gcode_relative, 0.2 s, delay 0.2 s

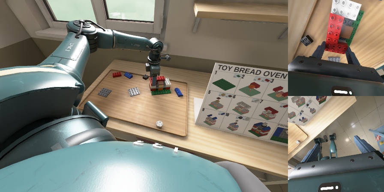R 394 -265 330, 0 0 -100, 0 -100 0, 110. L 519 340 76, 0 0 -100, -67 -74 0, 62. Base. Head 40 48. Camera 87 49 496, 52 43 -74, 64 -77 0

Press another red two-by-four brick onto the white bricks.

T2 G91 G1 X0.2 Y-0.2 Z4.5 A0.0 B-0.3 C0.0 S77.4
